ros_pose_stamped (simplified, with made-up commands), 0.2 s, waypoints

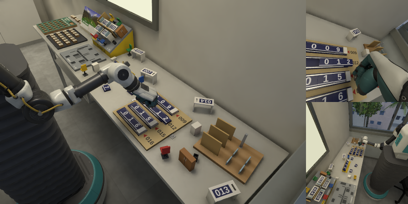R 506 -347 127, 0 1 -100, 83 -55 0, 0, tips 21 44 80, 17 48 125, 6 44 75, -10 40 66, -22 39 60. Base. Camera 131 -888 754, 44 59 -68, 80 -61 -1
pose: {position: {x: 0.5059, y: -0.3471, z: 0.1271}, orientation: {x: -0.881, y: -0.474, z: -0.002, w: 0.003}}
gripper: {position: 0.0000}
thumb: {thumb_x: 0.0212, thumb_y: 0.0439, thumb_z: 0.0804}
index: {index_x: 0.0171, index_y: 0.0482, index_z: 0.1246}
middle: {middle_x: 0.0059, middle_y: 0.0438, middle_z: 0.0746}
ring: {ring_x: -0.0100, ring_y: 0.0398, ring_z: 0.0659}
little: {little_x: -0.0222, little_y: 0.0385, little_z: 0.0597}
base: {forward: 0.0000, left: 0.0000, turn_left: 0.000}

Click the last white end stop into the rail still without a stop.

pose: {position: {x: 0.5038, y: -0.3480, z: 0.1281}, orientation: {x: -0.880, y: -0.475, z: -0.003, w: 0.003}}
thumb: {thumb_x: 0.0211, thumb_y: 0.0438, thumb_z: 0.0802}
index: {index_x: 0.0171, index_y: 0.0480, index_z: 0.1249}
middle: {middle_x: 0.0059, middle_y: 0.0438, middle_z: 0.0745}
ring: {ring_x: -0.0101, ring_y: 0.0401, ring_z: 0.0666}
little: {little_x: -0.0218, little_y: 0.0386, little_z: 0.0594}
base: {forward: 0.0062, left: 0.0094, turn_left: 0.032}
